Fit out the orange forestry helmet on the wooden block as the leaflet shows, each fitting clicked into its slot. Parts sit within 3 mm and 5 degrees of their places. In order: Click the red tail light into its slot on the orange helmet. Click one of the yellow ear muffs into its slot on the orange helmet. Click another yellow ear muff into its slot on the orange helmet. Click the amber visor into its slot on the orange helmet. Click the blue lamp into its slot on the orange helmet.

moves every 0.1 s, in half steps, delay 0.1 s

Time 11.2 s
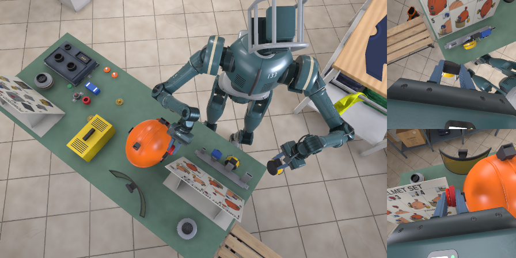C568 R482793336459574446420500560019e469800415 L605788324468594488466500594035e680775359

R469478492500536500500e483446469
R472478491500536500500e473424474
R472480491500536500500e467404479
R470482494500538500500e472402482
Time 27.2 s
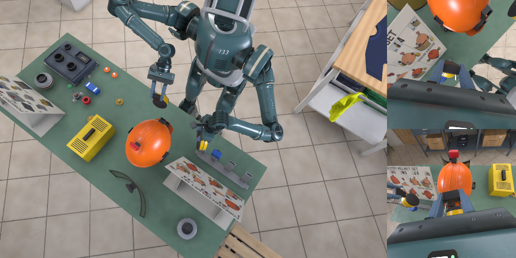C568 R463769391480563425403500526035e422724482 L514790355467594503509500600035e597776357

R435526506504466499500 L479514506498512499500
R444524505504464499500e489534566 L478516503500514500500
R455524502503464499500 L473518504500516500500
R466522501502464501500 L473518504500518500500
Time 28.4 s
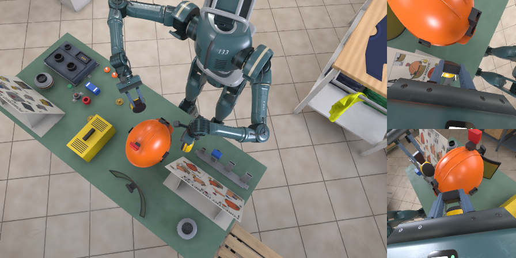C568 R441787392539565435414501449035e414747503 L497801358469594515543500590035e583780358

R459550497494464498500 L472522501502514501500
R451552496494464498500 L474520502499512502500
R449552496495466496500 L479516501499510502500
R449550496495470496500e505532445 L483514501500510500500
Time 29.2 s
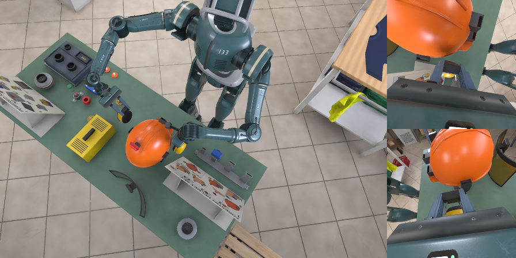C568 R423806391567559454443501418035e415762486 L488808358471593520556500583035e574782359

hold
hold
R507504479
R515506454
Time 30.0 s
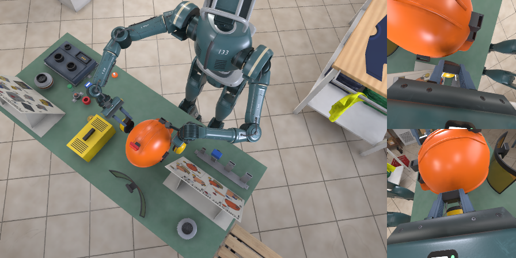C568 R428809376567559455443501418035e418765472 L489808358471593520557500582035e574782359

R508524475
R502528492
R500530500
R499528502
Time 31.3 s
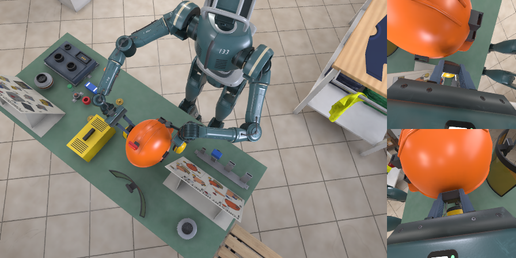C568 R430818371567558453443499418035e423771463 L489808359470593520557500582035e574782359

R497494503
R497490501
R497490501
hold
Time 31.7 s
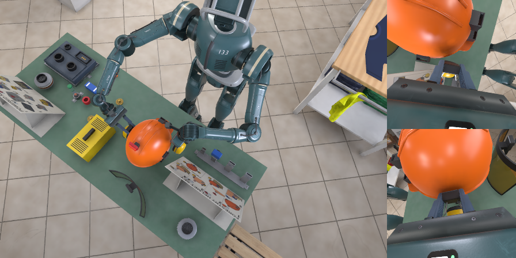C568 R430817371566561455443501418035e422770464 L489808358471593520557500582035e574782359

hold
hold
L498508487504500506500
L493514470509500511500
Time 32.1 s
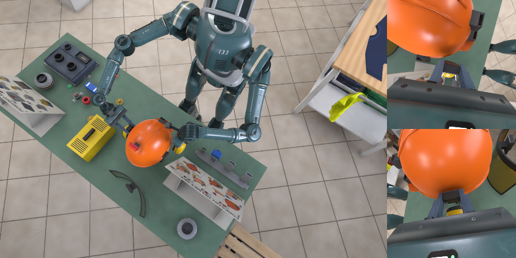C568 R430817371565561455443501418035e422769464 L488808358470593521557500582035e574782359

L490518459510498514500
L486514460508498513500
L483508463504500508500
L478502465
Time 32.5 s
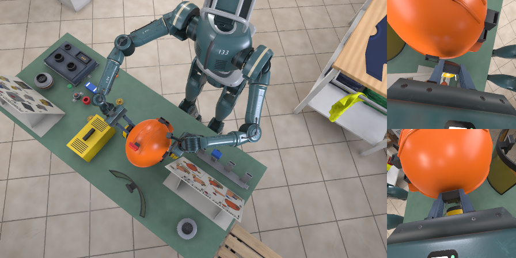C568 R430817371565561455443501418035e422769464 L486812349462588527556499583035e575784360

L475500467
L475500467
L473496466
L475498473496500501500
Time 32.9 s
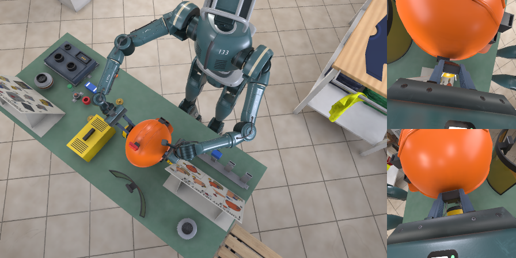C568 R430817371565561455443500418035e422769465 L481812342463589527556499583035e568781360

L481500487492500493500
L487500500491500489500
L492500504491500489500
L494500504492500491500
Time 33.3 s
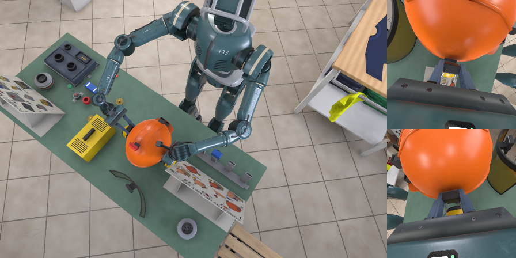C568 R430817371565561455443501418035e422769464 L478813339469592522556499583035e562777360

L497500503496500494500
hold
hold
L500510500499500497500
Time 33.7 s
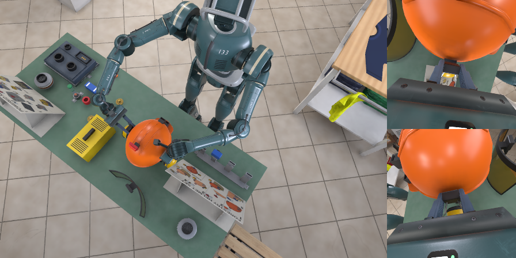C568 R430817371565561455443501418035e422769464 L478813340472594520556500583035e560776361

L498522499497500495500
L498528499497500495500
L497530501
L497530503498500499500
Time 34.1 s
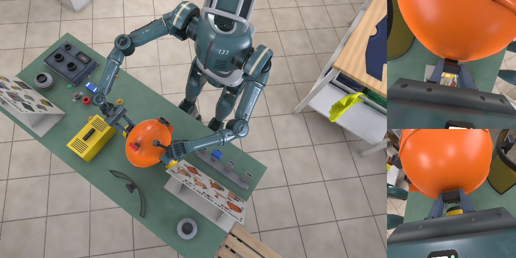C568 R430817371565561455443501418035e422769464 L478817339475595518556499583035e558777361

L497526501
L497526501
L499532504
L499532504
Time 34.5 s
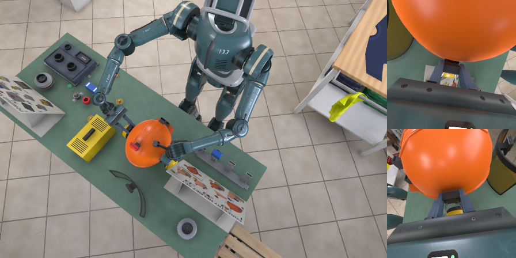C568 R430816371565561455443499418035e422769464 L478820339475595517557500583035e558778362

hold
hold
L499510504
L499494504
L497486503
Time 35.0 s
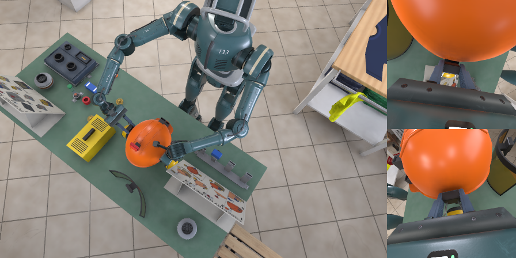C568 R430816371565561455443500418035e422769464 L478820339475595517556500583035e558778362

L497484503
L497484501
hold
hold
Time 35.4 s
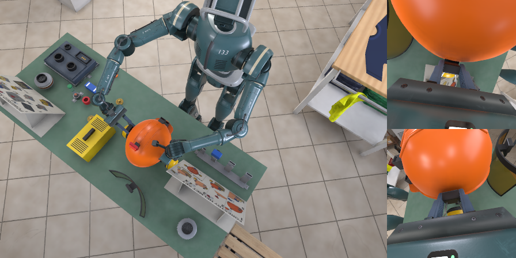C568 R430816371566559454443500418035e422770464 L478819339477596516556499583035e558777361

hold
L500498500500500500500
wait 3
L500498500500500500500
hold
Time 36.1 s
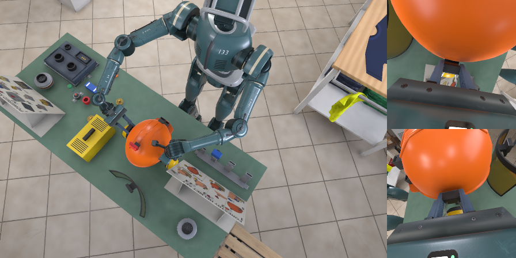C568 R430816371566559454443500418035e422770464 L477819339477596516556499583035e557777362

hold
L500498500
R497502501502500501523 L500498500499500502523
hold
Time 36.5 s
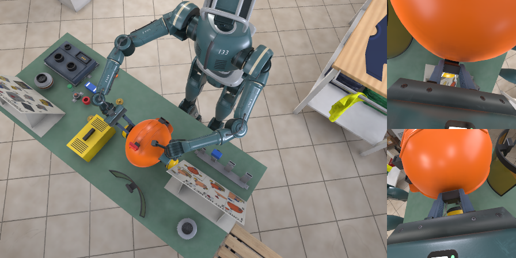C568 R430816371566559454443500418036e422770464 L477819339478596516556499583035e557777362

hold
hold
hold
hold
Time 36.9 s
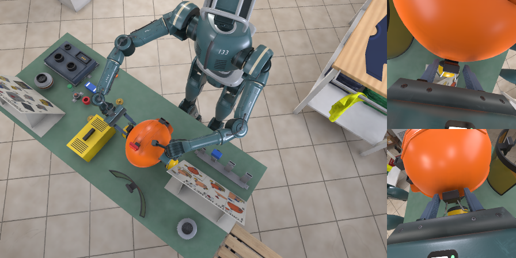C568 R430816371566560455443501418058e422770464 L477819339477596516556500583058e557777362

R499498502 L502496501502500501500
R489490507 L505474497503500505500
R479480514 L511450493503500505500
R470472520 L518438489503498503500
R465468524500502500500 L521434486503494503500
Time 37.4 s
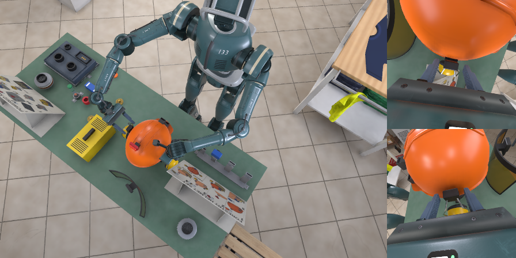C568 R428814372566560455443501418058e422768465 L479813339475595517556500583058e559775360

R463464524500506500500 L528440480506486508500
R463458522500510500500 L533446475508478515500
R466452520498516499500 L537450470509472518500
R472452520498522499500 L536452468508472520500
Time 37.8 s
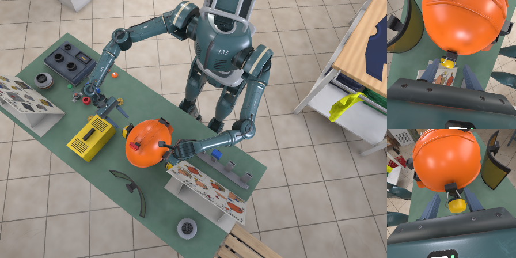C568 R420807378564560452440501420058e419765471 L484800335467593518548500588058e566772357

R482466522500526500500 L535454463508472520500
R493482521502528501500 L535458459508472520500
R506486519502528501500 L534460454508472521500
R512482514502526501500 L535462451505472523500
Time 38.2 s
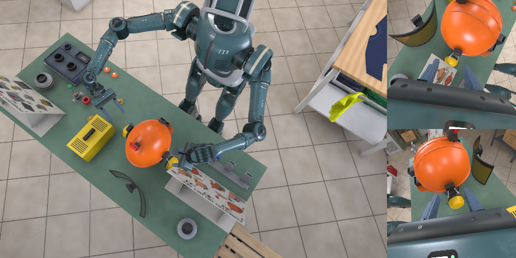C568 R416799382554560441426500433058e415761484 L492790327450585515528500596058e578772356

R515470507502522501500 L538464449503472522500
R513462500500518500500 L540464448503472524500
R509466497500514500500e501474517 L540464448501472523500
R507474498500510500500 L542464449499472521500
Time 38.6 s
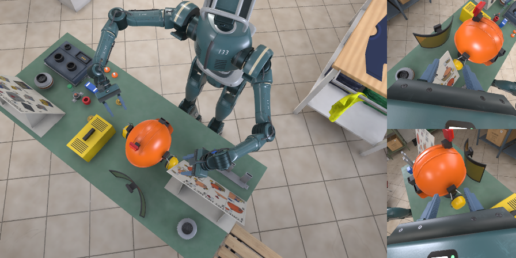C568 R419793384543560432415500447058e413756494 L500782316434575505507500600058e589773356

R503484499 L543466453498474520500
R500496500 L538470460498476518500
L530476468499482515500
L520484479499488508500
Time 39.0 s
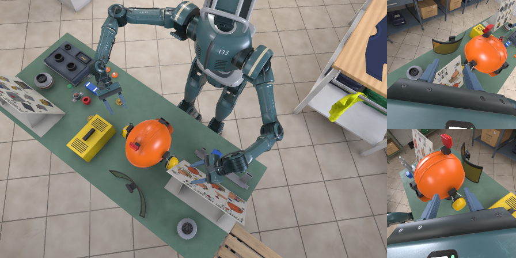C568 R419789384540560430413500451058e413753495 L509775306424564490487500599058e599775357

L508492488499494504500
hold
hold
hold
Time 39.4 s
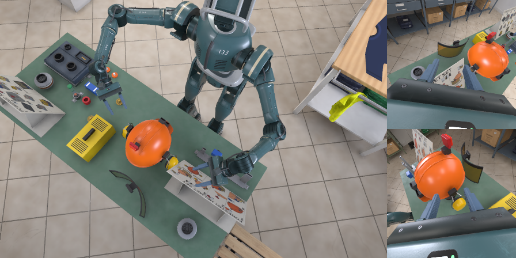C568 R419789384540560430413500451058e413754495 L511773302422561485482500598058e601775358

B501498495
B502493484
B504486468
B506479453
B507474442
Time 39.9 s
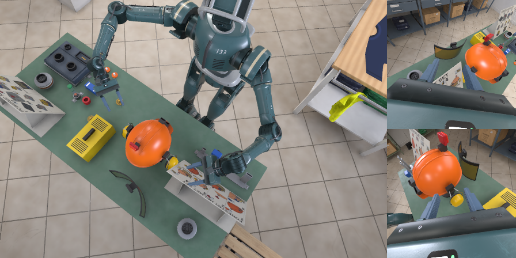C568 R413789390536560429411500455058e412754503 L501773305421560489486500599058e592775356

L499500502 B508471434
B508470431
B508470432
B507472437
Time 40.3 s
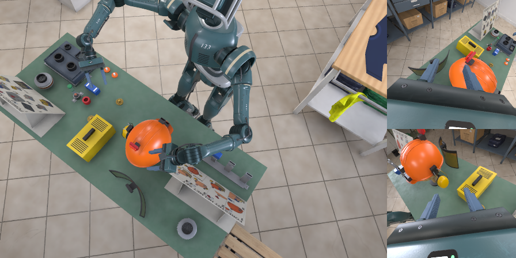C568 R387790422522560423404500473058e408754532 L457773322421561505506500600058e557775354

B507476446
B505482459
B503489473
B501496489
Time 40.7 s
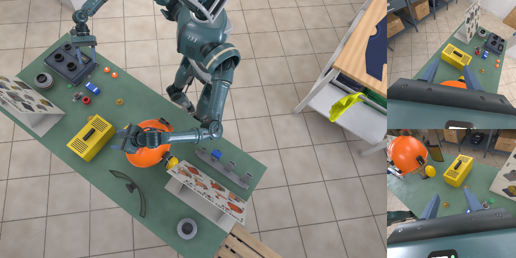C568 R370790454509560420401500489058e409754558 L423773343423561518522500598058e527775358

hold
hold
hold
hold
